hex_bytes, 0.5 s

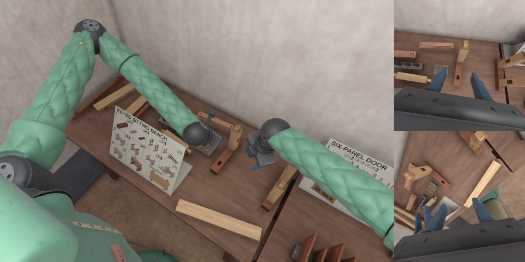R 191 804 408, -15 98 10, 32 14 -94, 60. L 75 874 557, 40 78 47, 74 2 -67, 56. Base. Camera 1193, -1 83 55, 100 1 0

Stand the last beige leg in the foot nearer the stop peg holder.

7A23E8C928F2675B3774EB422F68097CB59282C7E5800800800
